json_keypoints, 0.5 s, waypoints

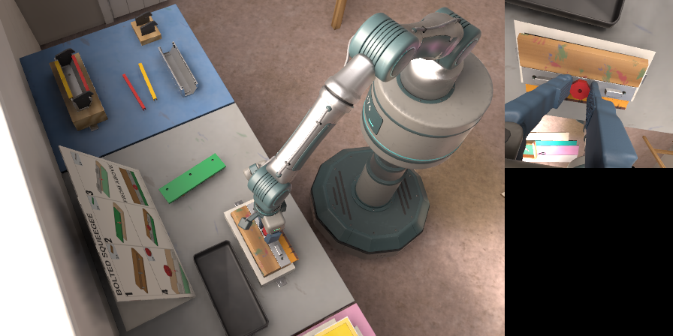R 560 372 912, 0 0 -100, 25 -97 0, 28. Base. Camera 665 822 2111, -7 -46 -88, -99 12 1
{"arm": {"points": [560.1, 372.9, 1031.9, 553.7, 395.7, 911.8, 565.9, 349.0, 912.0]}, "base": [0.0, 0.0, 0.000]}

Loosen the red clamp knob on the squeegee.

{"arm": {"points": [562.3, 372.3, 1031.2, 550.7, 401.8, 911.4, 573.6, 343.7, 911.1]}, "base": [-0.6, -0.6, 0.000]}
